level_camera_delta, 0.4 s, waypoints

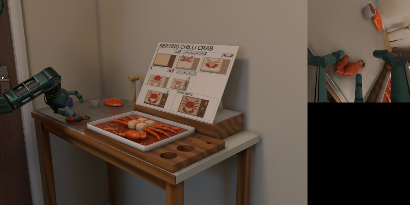R -355 384 1390, 47 64 60, 88 -40 -26, 83, tips 0 -50 152, 43 25 152, -43 25 152. Base. Camera 434, 0 25 97, 100 2 0

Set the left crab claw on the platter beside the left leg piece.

R500512500500500500501t500500500i500500500m499500500 B500500500
